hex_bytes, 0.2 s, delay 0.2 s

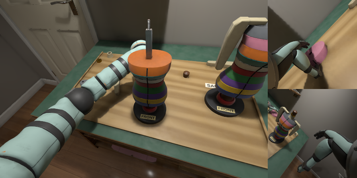R 435 37 51, 4 98 17, 21 -17 96, 81, tips 13 -20 98, 18 98 99, 3 99 100. L 79 424 527, 16 98 14, -41 19 -89, 81, tips 13 -8 92, 20 -107 94, 4 -110 99. Base. Head 18 31. Camera 443, -8 75 65, 99 10 0

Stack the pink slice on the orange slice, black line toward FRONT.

7FF7F97FC800800800000800800800800800800800800800805804806800800800004800800800800800800800800800800800800800800
